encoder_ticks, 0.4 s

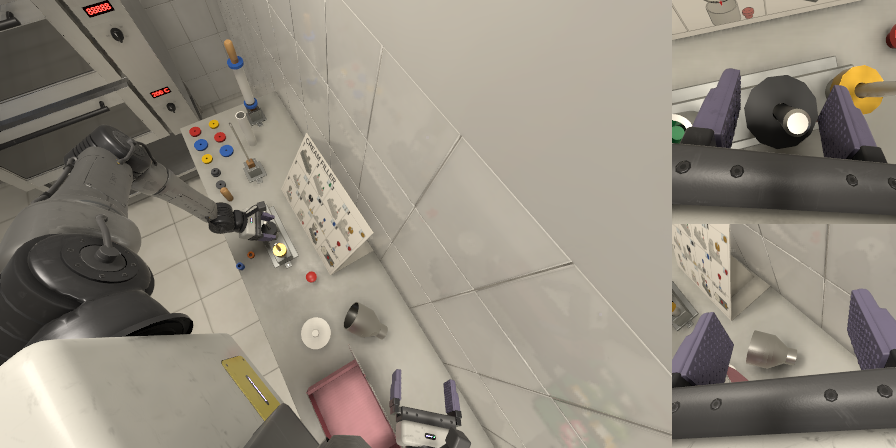R joints -46 -6 6 140 59 -49 115, 250 -155 394, 77 54 -35, 57 -82 0, 94. L joints 23 65 -101 80 -111 -25 -12, 267 436 128, 54 -41 -74, -60 -80 0, 64. Torso joints 677. Base. Head 45 69. Camera 200 40 1010, 26 26 -93, 71 -71 0
1526,1979,2120,3642,2719,1489,3353,94,2309,2787,897,2962,789,1763,1910,64,677,0,0,2048,2559,2830

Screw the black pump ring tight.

1527,1979,2120,3641,2720,1490,3352,94,2084,2767,1179,3056,1377,1683,1505,64,678,0,0,2048,2558,2830
